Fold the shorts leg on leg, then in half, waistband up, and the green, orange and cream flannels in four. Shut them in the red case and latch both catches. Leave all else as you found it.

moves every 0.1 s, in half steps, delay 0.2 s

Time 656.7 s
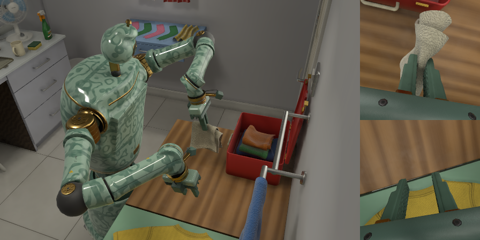C538 R502724432528595516589480460034e420679394 L520707505524597493463502407010e520650580

L557468559
L557478557504498499500
L558486555507500496500
L560490554507500496500
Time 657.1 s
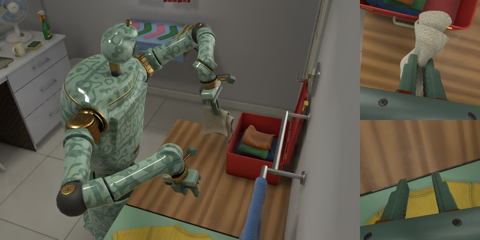C538 R502724432528595516589480460034e420679394 L532699517524597495463504407010e519646593

L563494557508498497500
L568496560509500497500
L573496560509500495500
L573496560507500496500
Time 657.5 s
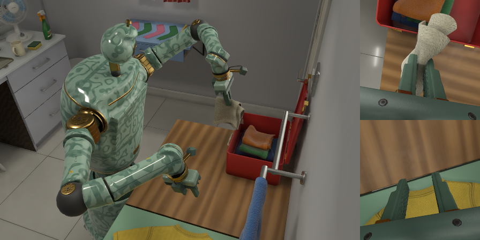C538 R502724432528595516589480460034e420679394 L546697530525597499464509407010e517646601

L571496557507500496500
L570496553509500495500
L568498545509500495500
L564500540509500495500
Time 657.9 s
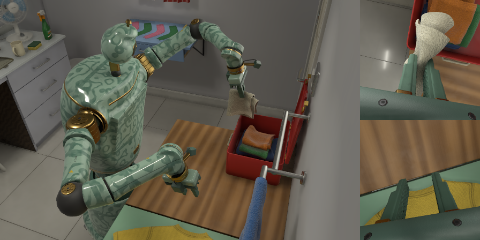C538 R502724432528595516589480460034e420679394 L562696543528596505464515408010e516647606

L564506534513500494500
L562516528515500493500
L560528522515500493500
L557536519515500493500
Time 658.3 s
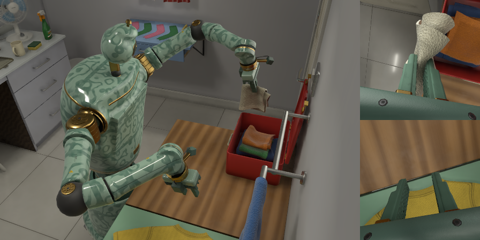C538 R502724432528595516589480460034e420679394 L577696552531595511464523409010e517648604

L545542515515500493500
L530544507515500493500
L509546495513500494500
L497546484509502495500
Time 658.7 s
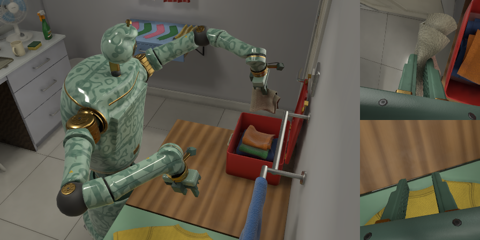C538 R502724432528595516589480460034e420679394 L590704557534591522466534412010e521653597

L490542476509502497500
L486536471509500497500
L485524467509500495500
L485514467507500496500
